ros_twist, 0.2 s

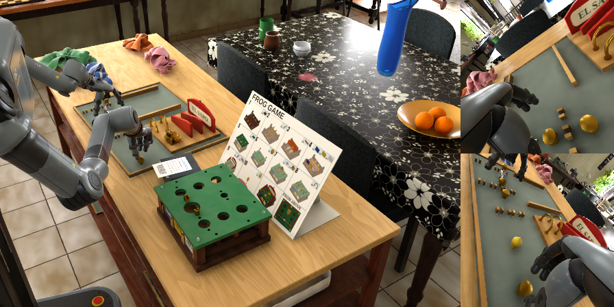R 396 223 62, 0 -1 -100, 48 88 -1, 33, tips 17 22 124, 26 72 125, 6 72 124, -13 40 66. L 316 570 63, 0 1 -100, -86 -52 0, 96, tips 16 13 122, 29 -106 123, 6 -107 124, -13 -40 66. Base. Camera 326 -1125 983, 23 78 -58, 96 -29 -1

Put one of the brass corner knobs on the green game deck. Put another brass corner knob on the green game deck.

right_twist: {linear: {x: -0.014, y: 0.007, z: -0.072}, angular: {x: 0.04, y: -0.01, z: 0.04}}
right_gripper: {position: 0.033}
right_thumb: {thumb_x: 0.000, thumb_y: 0.000, thumb_z: 0.000}
right_index: {index_x: 0.000, index_y: 0.000, index_z: 0.000}
right_middle: {middle_x: 0.000, middle_y: 0.000, middle_z: 0.000}
right_ring: {ring_x: 0.000, ring_y: 0.000, ring_z: 0.000}
left_twist: {linear: {x: -0.001, y: -0.004, z: -0.006}, angular: {x: 0.00, y: 0.00, z: 0.00}}
left_gripper: {position: 0.082}
left_thumb: {thumb_x: -0.001, thumb_y: -0.073, thumb_z: 0.009}
left_index: {index_x: -0.006, index_y: 0.060, index_z: 0.007}
left_middle: {middle_x: 0.000, middle_y: 0.042, middle_z: 0.001}
left_ring: {ring_x: 0.000, ring_y: 0.000, ring_z: 0.000}
cmd_vel: {linear: {x: 0.000, y: 0.000}, angular: {z: 0.00}}
